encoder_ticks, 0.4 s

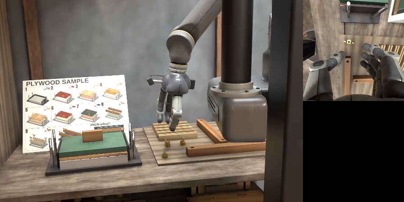R joints 12 45 51 123 -69 37 60, 448 274 958, 5 15 -99, 98 20 8, 48, tips 0 -37 176, 30 34 178, 0 34 178, -30 35 178. Torso joints 873. Base. Camera -628 272 1265, 98 6 -21, 5 -100 -3
2183,2560,2630,3448,1259,2465,2732,48,0,-37,176,30,34,178,0,34,178,-30,35,178,873,0,0,2048

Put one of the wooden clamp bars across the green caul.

2247,2534,2576,3503,1203,2452,2714,48,0,-37,176,30,34,178,0,34,178,-30,34,178,873,0,0,2048
